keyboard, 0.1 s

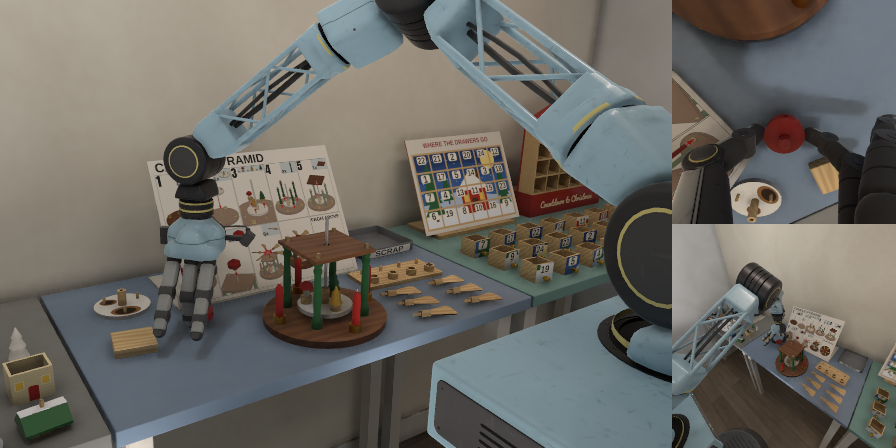R -237 500 1047, -1 100 -3, -7 -3 -100, 51, tips 0 -38 176, 30 120 161, 0 36 178, -30 124 158. Camera 534, 1 30 95, 100 -3 0

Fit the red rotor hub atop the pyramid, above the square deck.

> r1 x17 thumb 0 2 -1 index 0 -4 4 middle 0 -4 -1 ring 0 -2 2
